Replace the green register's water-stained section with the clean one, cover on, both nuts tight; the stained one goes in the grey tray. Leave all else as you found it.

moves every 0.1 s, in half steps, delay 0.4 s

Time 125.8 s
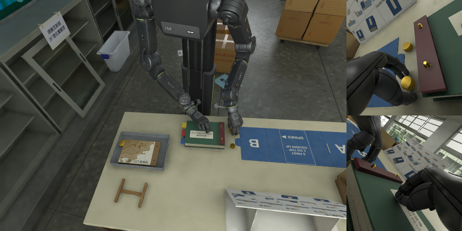C549 R524724408531586458551448431000t514539602i521544605m506541604r492535551l482534546e452667490 L558733413500600500470500595036t513485605i520436605m505437605r492466555l482467550e582657497

hold
R498498501t500502499m499497499
Lt500495500i500505500m500505500
R496502501 Lt500489500i500510500m500510500
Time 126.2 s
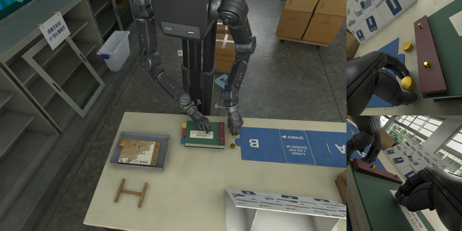C549 R524724408531586458551448431000t514539602i521544605m506540605r492535551l482534546e452667490 L558733413500600500470500595036t513485605i520436605m505437605r492466555l482467550e582657497

R497506503502500501500m500497498 Lt500497500i500501500m500501500
R497510503 Lt501490498i499505499m500504499r500500499l500500499
R497512503 Lt500497500i500505500m500504500r500501500l500501500
R497516503502500501500 Lt500497500i500505500
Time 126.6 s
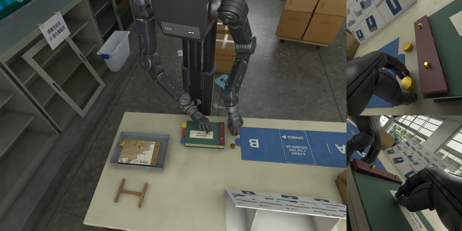C549 R524724408530586459551449431000t514538603i521543605m505540605r492535551l482534546e451667490 L558733413500600500470500595031t513482605i520439605m505440605r492466555l482467550e582657497

R497516503 Lt500497499i500501499m500501499
R499516502 Lt501487496i499503499m500504498r500499499l500499499
Lt502479492i499507497m499508496r500500497l501500498
Lt502480492i499509497m499509496l501500498
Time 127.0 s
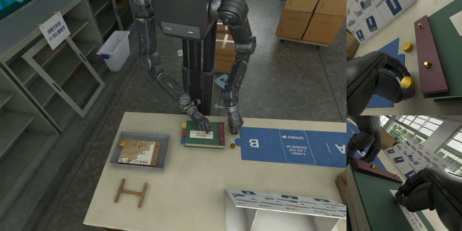C549 R524724408530586459551449431000t514539602i521544605m505541605r492535551l482534546e451666489 L558732413500600500470500595020t513477605i520445606m505444606r492466555l482467550e582657497

Lt502480493i499511497m500511496r500500498l501500498
Lt501481493r500500498l501500498
Lr500500498l500500498
Lr500500498l500500498
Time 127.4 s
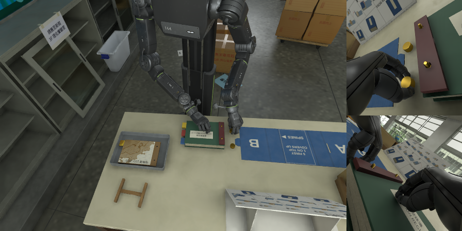C549 R524724408530586459551449431000t514540602i521544605m505542604r492535551l482534546e452666489 L558732413500600500470500595017t513474604i520445605m505444605r492466553l482467548e582657497

hold
L501502496r500500498l500499498
hold
hold
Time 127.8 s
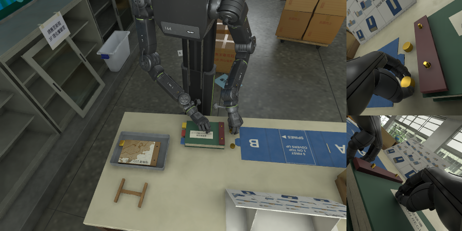C549 R524724408530586459551449431000t514540602i521544605m505542604r492535551l482534546e452666489 L558732413500600500470500595016t513474604i520445605m506444605r492467551l483467546e582657497

hold
L501488498t502481493m499511495r500499499l500499499
L501474498
L499450498
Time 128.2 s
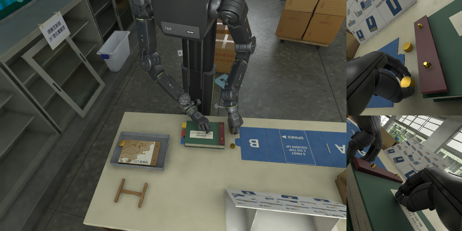C549 R524724408530586459551449431000t514540602i521544605m505542604r492535551l482534546e452666489 L558733413500600500470500595016t513474604i520446605m506444605r492467549l482466544e582657497

L498432501
L488420502r500499499l500499500
L473420502
L445444506e492504500
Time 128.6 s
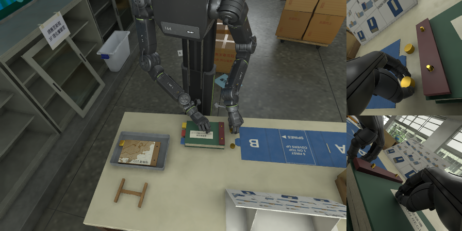C549 R524724408530586459551449431000t514540602i521544605m505542604r492535551l482534546e452666489 L558729413500600500470500595016t513474604i520446605m505445605r492466548l482466543e583656498

L423472507e483516486
L425500506e481520479
L443518505e487516477
L467518502e495510483
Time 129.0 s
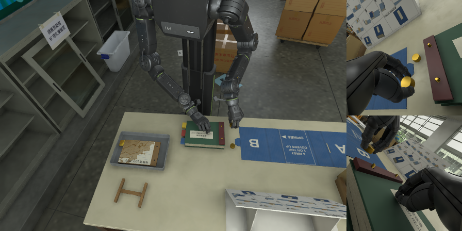C549 R524724408530586459551449431000t514540602i521544605m505542604r492535551l482534546e452666489 L554717413500600500470500595016t513474604i520446605m505445605r492465547l482465543e584655500

hold
hold
hold
L500502500
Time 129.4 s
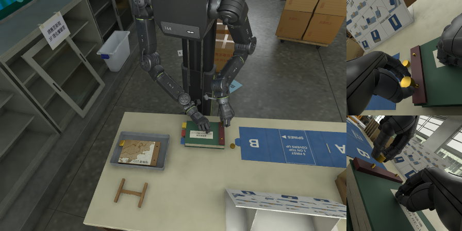C549 R524724408530586459551449431000t514540602i521544605m505542604r492535551l482534546e452666489 L544718414500600500470500595016t513474604i520446605m505445605r492465547l482465543e581658496

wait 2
L500504500
L501508502
L501512502
L502512499500504500500
L502510499500512500500
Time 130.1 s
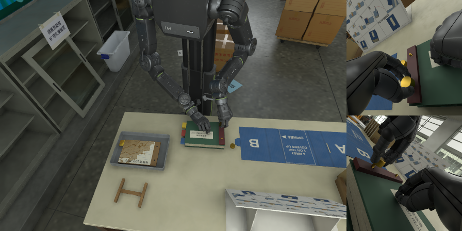C549 R524724408530586459551449431000t514540602i521544605m505542604r492535551l482534546e452666489 L543718415500600500470500595016t513474604i520446605m505445605r492465547l482465543e581658496

L500506500500522500500
L499502498500532500500
L499502498502538499500
L499502498502542499500
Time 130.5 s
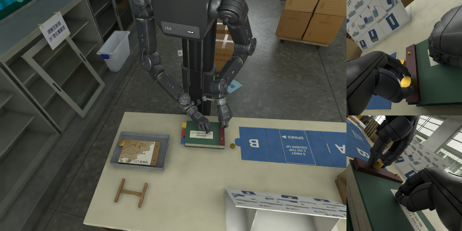C549 R524724408530586459551449431000t514540602i521544605m505542604r492535551l482534546e452666489 L543720415500600500471500596016t514474604i520446605m505445605r492465547l482465543e582658496

L500502500500544500500
L500502500500544500500
L499502498500536500500
hold
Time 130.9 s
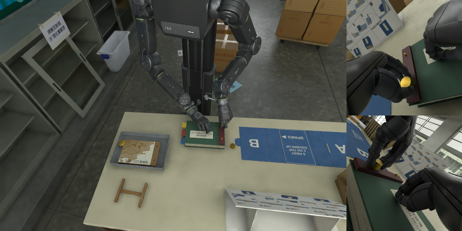C549 R524724408530586459551449431000t514540602i521544605m505542604r492535551l482534546e452666489 L544720415500600500488500599016t514474604i520446605m505445604r492465547l482465543e590654492

hold
hold
hold
Lt500485495i498507498m500507498r500499500
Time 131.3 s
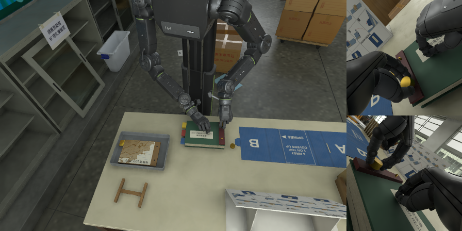C549 R524724408530586459551449431000t514540602i521544605m505542604r492535551l482534546e452666489 L544720415500600499511501599016t514474604i520446605m505445604r492465547l482465543e598650487

Lt500495498i499502499m500503499
Lt500501500i500499500m500499500r500501500
Lt500501500i501499500m500499500r500501500
Lt500501500i501498500m500498500
Lt500502500i500498500m500498500
Lt500506500i500494500m500494500r500500501l500501501
Lt500508500i500493500m500493500r500502502l500500502
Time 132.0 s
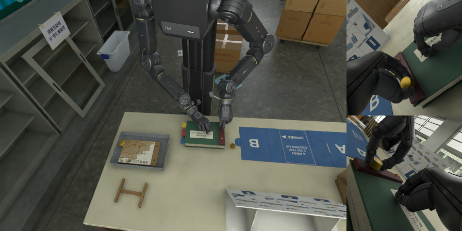C549 R524724408530586459551449431000t514540602i521544605m505542604r492535551l482534546e452666489 L543720415500600500513500599020t514476604i520444605m505443605r492465547l482465543e598650486

Lt499506500m500496500r500501505l500501503
Lr500501503
L499502496r500500502l501502504
L499502484r500500504l501501504e504502480
L501502470r499499503l501501502
